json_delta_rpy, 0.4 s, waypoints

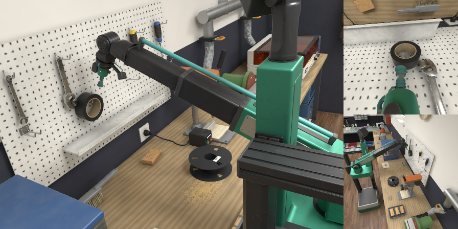R 28 878 483, 0 46 -89, -99 -15 -8, 40. Camera -778 -4 880, 74 51 -43, 53 -84 -10

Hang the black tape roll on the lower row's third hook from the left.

{"arm": {"position": {"x": -9.2, "y": 33.1, "z": -7.9}, "rotation": {"roll": -11.6, "pitch": -7.2, "yaw": 24.0}}}
